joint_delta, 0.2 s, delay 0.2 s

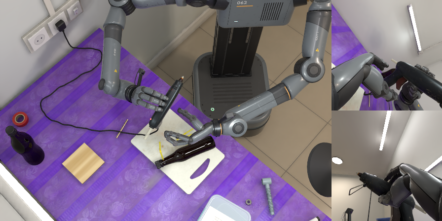R joints -18 78 7 93 -144 -66 -95, 485 -355 318, 45 89 6, 33 -22 92, 42, tips 17 16 124, 26 75 125, 6 75 125, -15 75 121. L joints 60 6 -72 62 11 22 149, 530 -325 231, -48 -86 18, -86 50 12, 79, tips 17 1 124, 28 -94 127, 6 -95 124, -17 -95 121. Torso joints 584. Camera 1124 -324 1641, -42 -2 -91, 2 100 -3

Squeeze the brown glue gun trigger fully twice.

R499500501500500500500485t503535490i498480495m500490497r500497499 L510488495482507513504491t500490501i500497499m500502500r500500500
